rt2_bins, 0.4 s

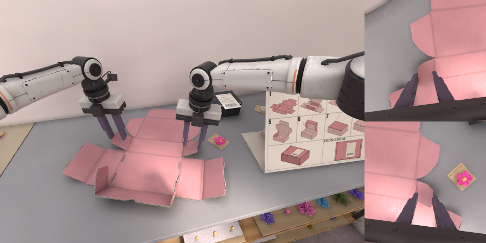R 555 -59 52, 2 8 -100, -19 -98 -8, 41. L 607 219 53, -1 -8 -100, -18 -98 8, 41. Base. Camera 154 -4 500, 76 -3 -65, -4 -100 0

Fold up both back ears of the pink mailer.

0 124 107 120 128 128 128 176 132 148 120 128 128 128 176 128 128 128
